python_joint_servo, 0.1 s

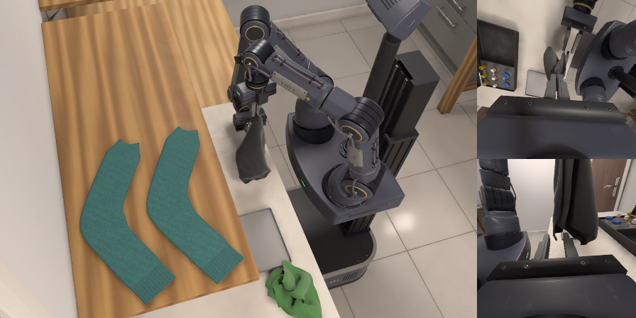R joints -3 39 -28 131 71 89 -172, 315 -64 128, 0 100 -3, 100 0 0, 26. L joints -45 25 7 72 -15 99 -29, 356 -25 342, -1 0 -100, -98 -18 0, 3. Torso joints 462. Base. Camera 724 866 1466, -20 -54 -82, -95 30 3
right.servo_j([-0.053, 0.675, -0.495, 2.279, 1.237, 1.552, -3.007])
right.gripper.move(0.026)
left.servo_j([-0.779, 0.430, 0.117, 1.256, -0.268, 1.736, -0.505])
left.gripper.move(0.003)
torso.move(0.462)
base.move(0.000, 0.000, 0.000)

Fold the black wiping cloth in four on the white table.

right.servo_j([-0.074, 0.678, -0.474, 2.291, 1.272, 1.530, -3.009])
left.gripper.move(0.005)
